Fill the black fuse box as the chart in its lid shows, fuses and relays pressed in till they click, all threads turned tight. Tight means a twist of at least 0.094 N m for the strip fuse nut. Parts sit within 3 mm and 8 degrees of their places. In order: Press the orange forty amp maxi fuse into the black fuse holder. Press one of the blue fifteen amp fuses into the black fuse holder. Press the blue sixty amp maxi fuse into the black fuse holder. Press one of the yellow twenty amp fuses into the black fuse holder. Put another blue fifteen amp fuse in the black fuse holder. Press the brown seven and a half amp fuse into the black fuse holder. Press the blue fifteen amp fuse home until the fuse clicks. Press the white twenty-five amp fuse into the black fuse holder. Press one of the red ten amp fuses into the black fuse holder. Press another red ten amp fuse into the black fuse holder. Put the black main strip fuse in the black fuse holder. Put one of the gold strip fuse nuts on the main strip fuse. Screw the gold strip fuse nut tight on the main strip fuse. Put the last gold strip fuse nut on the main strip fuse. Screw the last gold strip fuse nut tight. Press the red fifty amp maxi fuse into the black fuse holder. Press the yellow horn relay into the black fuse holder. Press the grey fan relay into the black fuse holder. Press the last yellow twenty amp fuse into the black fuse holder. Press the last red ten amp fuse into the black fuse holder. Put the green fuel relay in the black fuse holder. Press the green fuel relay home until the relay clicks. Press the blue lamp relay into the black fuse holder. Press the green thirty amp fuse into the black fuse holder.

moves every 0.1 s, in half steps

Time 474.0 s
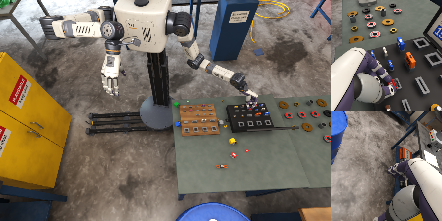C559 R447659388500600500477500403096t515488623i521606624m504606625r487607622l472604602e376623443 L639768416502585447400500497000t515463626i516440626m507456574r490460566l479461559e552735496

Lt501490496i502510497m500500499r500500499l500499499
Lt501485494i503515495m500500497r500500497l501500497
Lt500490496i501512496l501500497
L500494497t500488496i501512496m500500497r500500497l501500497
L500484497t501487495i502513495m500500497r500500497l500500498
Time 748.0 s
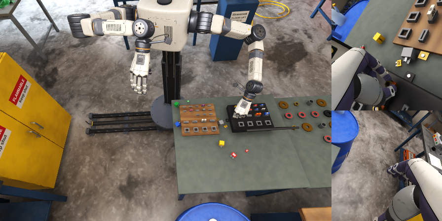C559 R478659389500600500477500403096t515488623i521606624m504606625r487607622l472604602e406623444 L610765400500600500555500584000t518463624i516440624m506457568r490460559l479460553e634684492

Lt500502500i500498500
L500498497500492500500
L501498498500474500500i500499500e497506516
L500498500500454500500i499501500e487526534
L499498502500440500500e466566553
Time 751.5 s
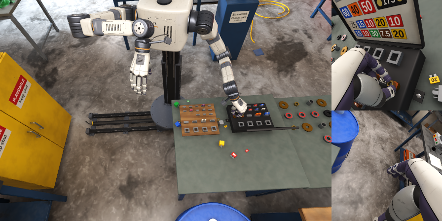C559 R477659389500600500477500403096t515488623i521606624m504606625r487607622l472604602e406623444 L610764400501600500428500570000t516463623i516441625m507456567r491459559l479459553e601725500

L500508500502602501500t502487496m500500497l500500498
L499506502502608501500
L497506500499602502500m500499498r499499499l500499499e611364491
L497506500500588503500
L499506502500576503500e569386451
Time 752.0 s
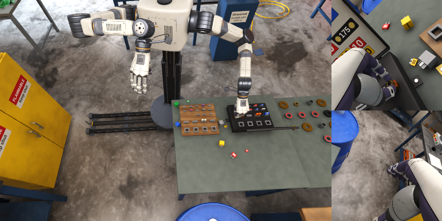C559 R478659389500600500477500403096t515488623i521606624m504606625r487607622l472604602e406623444 L611765400501600500510500600000t516463623i516440625m507455563r490458557l479459551e628695501

L499506502500568503500e541424454
L499504502500560500500e514476467
L497504500500548500500
L497504500499528502500
L499504502500512503500t501492497i501508497
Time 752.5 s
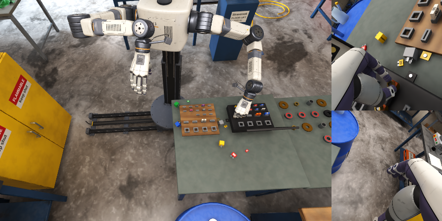C559 R478659389500600500477500403096t515488623i521606624m504606625r487607622l472604602e406623444 L611764399501600500554500584000t517463624i516441624m507455563r490458557l478458551e633686494

L497506503502502501500t499499500i500501500
Lt499502500i500498500
L497504500500498500500t499503500i500498500
L498502499500488500500
L500498500500468500500
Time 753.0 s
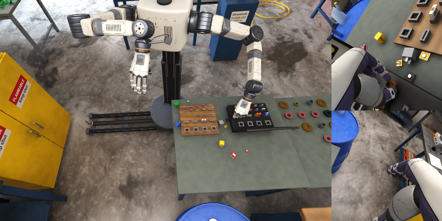C559 R477659389500600500477500403096t515488623i521606624m504606625r487607622l472604602e406623444 L610765399500600500551500586004t516466623i516438625m507455563r490458557l478458551e633686494

L500498500500450500500i500501500e490516531
L499496502500436500500t500502500m500500502r500501501l500501501e465564549
L498496499500430500500i500501500
L501496498498422499500r500500501e427608541
L501498498500414497500
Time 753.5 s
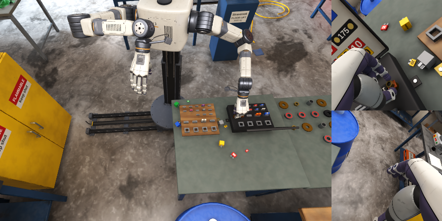C559 R478659389500600500477500403096t515488623i521606624m504606625r487607622l472604602e406623444 L610764400500600500497500600006t516468623i516438625m507455565r490459558l478459552e623702504

L501498498500408497500
L501500498500408500500
L500500500500408500500
L500500500501408498500
L500502500501408498500e419558432
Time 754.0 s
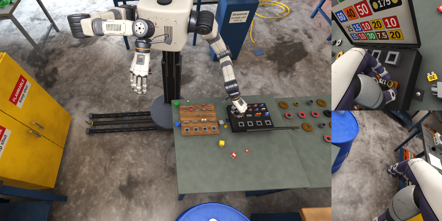C559 R478659389500600500477500403096t515488623i521606624m504606625r487607622l472604602e406623444 L610764400499600499423500563006t516468623i516438625m507455565r490458558l478459552e597728498

L501502498501408498500
L500502500501422498500
L500502500503442500500
L502502501503464500500
hold
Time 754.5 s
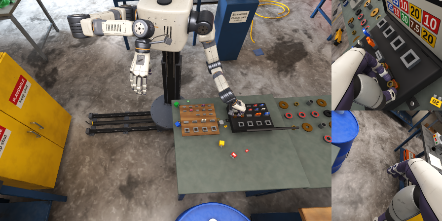C559 R477659389500600500477500403096t515488623i521606624m504606625r487607622l472604602e406623444 L610764399500600499400500506006t516468623i516439625m507455565r490458558l478459552e582736482

hold
L500504500501490498500
L500506500503480500500t499498501i500502501m499501509r500501508l501502507
hold
L500508500t499498501i500502501
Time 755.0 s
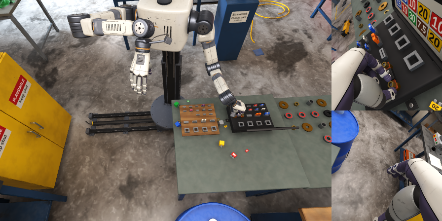C559 R477659389500600500477500403096t515488623i521606624m504606625r487607622l472604602e406623444 L610764399500600500400500496004t516467624i516440625m506456572r490460564l479461558e580736479

Lt499496500i499498500
L500508500502506501500t500495500
L500508500502526501500t500497499i500503499e525494529
L502508501502550501500t501492497i502511497m500501498r500500499l500499499e545486553
L502508501500574503500t501486495i503517495m500500497r500500497l501500497e560476571
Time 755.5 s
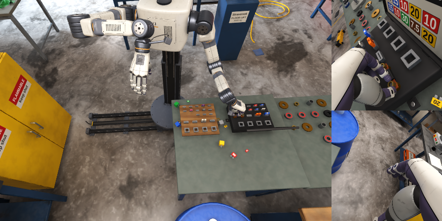C559 R477659389500600500477500403096t515488623i521606624m504606625r487607622l472604602e406623444 L610764399501600501401501513001t516465624i516441625m506456574r490459565l479461559e585735484

L500508500500590503500t501484494i503518494e573464581
L500508500499598502500i503516494m500500497r500500497l501499497e584450580
L500508500500600500500t501484494m500500497r500500497l501499497e590434573
L499508502502600501500m500500497e596420557
L497506500500600503500m500500497r500500497l500500498e600404539
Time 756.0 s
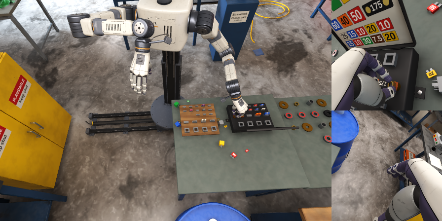C559 R477659389500600500477500403096t515488623i521606624m504606625r487607622l472604602e406623444 L611764399501600501445500584000t515464624i517442625m506456569r490459561l479460554e606721502

L499506502500598503500
L499506502499596502500m500500497r500499497l500500498
L499506502499586502500
L499506502500576503500t503485495m500500497r500499498l500499499
L499506502502570501500e550410446
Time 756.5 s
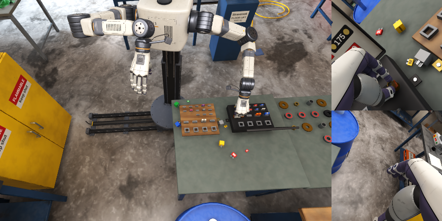C559 R478659389500600500477500403096t515488623i521606624m504606625r487607622l472604602e406623444 L610764399501600500523500597000t514464624i517442625m506456565r490459557l479460552e630690499

L499506502500560500500t504485495m500499498r499499499l500499499
L500504503500546500500
L500504503500526500500
L499504502499512502500t500490497i501511497l500499500
Lt499498499i500502499l500500501
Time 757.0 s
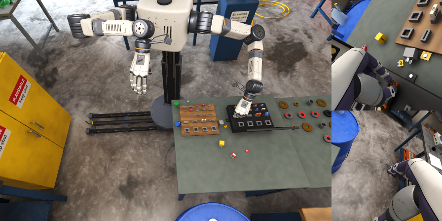C559 R477659389500600500477500403096t515488623i521606624m504606625r487607622l472604602e406623444 L610764399501600499554500584001t517464624i517442625m506455563r490458556l478459551e634685493

L499506502502500501500t499502500i500498500
L499506502503498500500t499504500i500497500l500501500
L499504502500490500500t499505501i500497500
L500500500500470500500t500503500e495510522
L500498500500450500500t500502500e481536539
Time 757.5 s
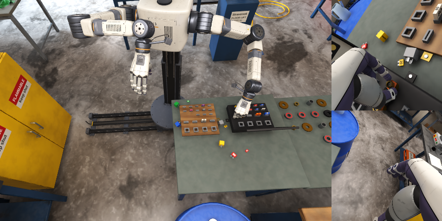C559 R478659388500600500477500403096t515488623i521606624m504606625r487607622l472604602e406623444 L610765399500600500545500589007t516469624i516438625m506455563r489458556l478459551e633685495

L499496502500438500500i500499500m500500502r501501502l501500502e458576554
L497496500498430499500t499501500i499499500m500503505r501503504l501500503
L500496497498420499500t499501500i499499500m500503506r500501506l501501503
L501496496498412499500i499499500m500501506r500501504l501501505
L501498498500408500500m500499505
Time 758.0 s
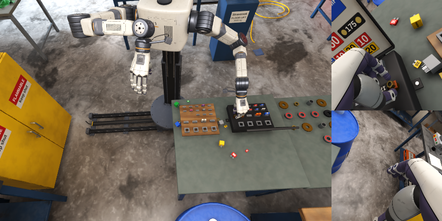C559 R478659389500600500477500403096t515488623i521606624m504606625r487607622l472604602e406623444 L610764399500600500479500598008t515470624i516436626m506458569r490460562l479460555e617710505

L501500498501408498500r500500502l500500504
L500500500501408498500m500500502r500500502l500500502
L500500500501408498500m500500502r500500502
L500502500501410498500r500500502
L501502498501408498500m500499502
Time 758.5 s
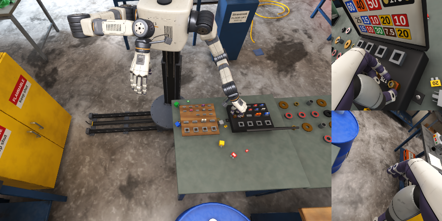C559 R478659389500600500477500403096t515488623i521606624m504606625r487607622l472604602e406623444 L610764400500600499413500549009t515470624i515435626m506457573r490460565l479461559e592731494

L498502499503422500500e438530425
L498502499503440500500
L502502501503464500500
L502502501
hold
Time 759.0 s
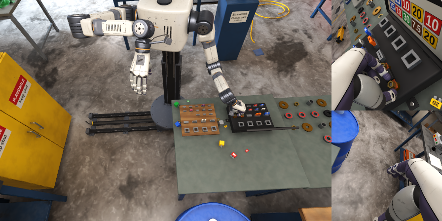C559 R477659389500600500477500403096t515488623i521606624m504606625r487607622l472604602e406623444 L610764399500600500400500504009t515470624i515436625m506456574r490460566l479461559e581736482

Li499500500
hold
L500504500500492500500
L500508500500482500500t500499500i500502500
L500508500500486500500t500496500i501504500
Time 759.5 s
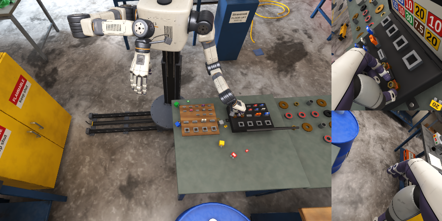C559 R477659389500600500477500403096t515488623i521606624m504606625r487607622l472604602e406623444 L610764399500600500400500499008t515470624i515437625m506456574r490460566l479461559e580736480

hold
Lt500496500i501505500
L499510502502502501500t499497500i500505500
L497510500502520501500t499501500i500506500
L497510500502544501500t500501500i501507500
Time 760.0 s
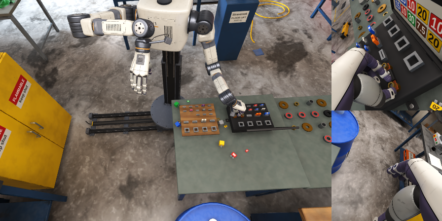C559 R477659389500600500477500403096t515488623i521606624m504606625r487607622l472604602e406623444 L611764399501600500400501502004t515467624i515439626m506456574r490460566l479461559e581736481

L499510502502566501500i501509499e554482563
L500510500500584503500t500498500e574468577
L498512499502596504500t501491498i502511496m500500498r500500499l500500499e583454579
L496510499502600504500t501484495i503516493m500500497r500500497l500500497e589440574
L493510499500598503500t501482494i503518492m500500497l501500497e592426561
